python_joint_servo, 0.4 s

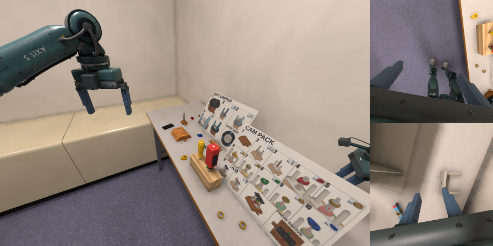R joints 99 76 -113 68 -72 72 -70, 460 -557 163, 13 15 -98, 85 -52 3, 42. L joints 108 43 -78 83 -79 115 -136, 485 255 418, 0 0 -100, 0 -100 0, 110. Torso joints 494. Base. Head 3 31. Camera 120 4 596, 86 4 -51, 5 -100 0
right.servo_j([1.733, 1.320, -1.968, 1.190, -1.263, 1.262, -1.221])
right.gripper.move(0.042)
left.servo_j([1.879, 0.757, -1.361, 1.453, -1.380, 2.009, -2.378])
left.gripper.move(0.110)
torso.move(0.494)
base.move(0.000, 0.000, 0.000)
head.move(0.046, 0.537)

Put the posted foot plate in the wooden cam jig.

right.servo_j([1.441, 1.276, -1.918, 0.935, -0.872, 1.031, -1.377])
